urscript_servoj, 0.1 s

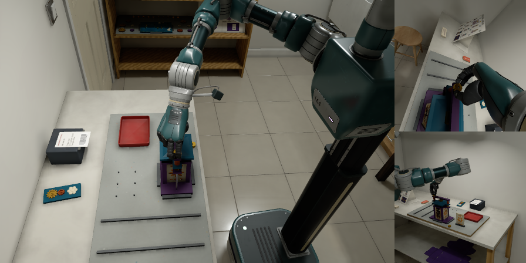R joints 103 43 -116 107 97 -35 -3, 509 -25 236, -1 0 -100, 44 90 -1, 17, tips 14 31 124, 24 63 125, 6 64 125, -10 43 55, -22 41 51. Torso joints 785. Base. Camera 609 552 916, -18 -68 -71, -98 20 6
servoj([1.7919, 0.7419, -2.0174, 1.8759, 1.6885, -0.6039, -0.0585])
rq_move(210)
set_thumb([0.014, 0.031, 0.124])
set_index([0.024, 0.063, 0.125])
set_middle([0.006, 0.064, 0.125])
set_ring([-0.010, 0.043, 0.055])
set_little([-0.022, 0.041, 0.051])
set_torso([0.785])
set_base([0.000, 0.000, 0.0000])

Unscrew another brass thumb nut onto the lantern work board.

servoj([1.6190, 0.7464, -1.8005, 1.7527, 1.9253, -0.7998, -0.5830])
rq_move(251)
set_thumb([0.016, 0.057, 0.114])
set_index([0.021, 0.049, 0.120])
set_middle([0.006, 0.051, 0.120])
set_ring([-0.010, 0.044, 0.055])
set_little([-0.021, 0.041, 0.051])
